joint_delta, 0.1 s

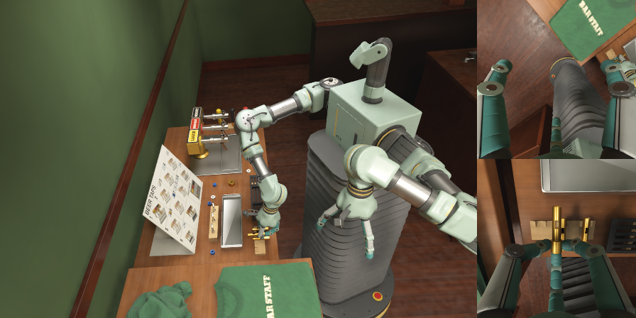R joints 89 2 -127 98 -127 70 46, 445 10 69, 17 -6 -98, -76 -64 -9, 12, tips 0 -17 146, 13 9 146, -8 5 143. L joints 129 71 -96 121 -116 140 -32, 334 360 450, 0 0 -100, 84 -54 0, 142, tips 0 82 147, 71 -41 147, -71 -41 147. Torso joints 429. Base. Camera 758 808 1204, -22 -73 -65, -93 35 -8

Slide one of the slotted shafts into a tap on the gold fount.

R540596479597469491505488t500516492i483483487m512493492 L500500500500500500500500 B500500500
